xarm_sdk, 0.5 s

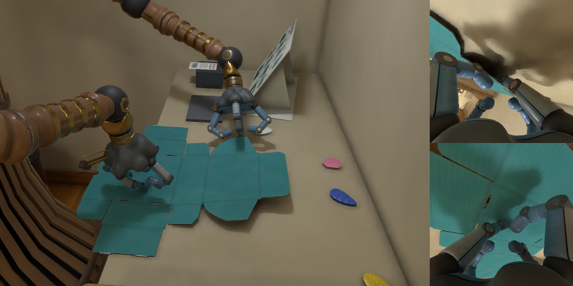R 449 -195 15, 17 17 -97, 38 90 22, 8, tips 0 7 174, 34 0 132, 0 34 132, -34 0 133. L 730 10 34, 12 -70 -70, 17 71 -68, 16, tips 0 2 180, 34 0 132, 0 -34 132, -34 0 132. Base. Camera 602 -1042 689, 4 85 -53, 100 -2 3
right.set_servo_cartesian([449.2, -194.8, 14.7, 167.0, 5.2, 155.9])
right.set_gripper_position(33)
right.move_thumb(0.0, 7.3, 174.1)
right.move_index(34.4, -0.1, 132.0)
right.move_middle(0.1, 34.4, 131.8)
right.move_ring(-34.1, 0.0, 132.5)
left.set_servo_cartesian([730.0, 10.0, 34.4, -135.7, 12.0, 177.9])
left.set_gripper_position(71)
left.move_thumb(0.0, 1.7, 179.7)
left.move_index(34.3, 0.3, 132.5)
left.move_middle(0.2, -34.3, 132.2)
left.move_ring(-34.2, 0.0, 132.2)
base.move(0.0, 0.0, 0.0)

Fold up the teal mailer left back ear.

right.set_servo_cartesian([448.3, -192.2, 9.4, 167.1, 5.1, 155.9])
right.set_gripper_position(87)
right.move_thumb(0.0, -6.4, 181.7)
right.move_index(34.3, -0.2, 131.5)
right.move_middle(0.1, 34.5, 131.8)
right.move_ring(-34.1, 0.0, 132.4)
left.set_servo_cartesian([695.6, 9.6, 119.9, -135.0, 17.9, 180.6])
left.set_gripper_position(58)
left.move_thumb(0.0, -1.3, 177.7)
left.move_index(34.2, 0.3, 132.6)
left.move_middle(0.2, -34.4, 132.1)
left.move_ring(-34.5, -0.4, 131.6)
base.move(0.1, 0.2, 0.0)
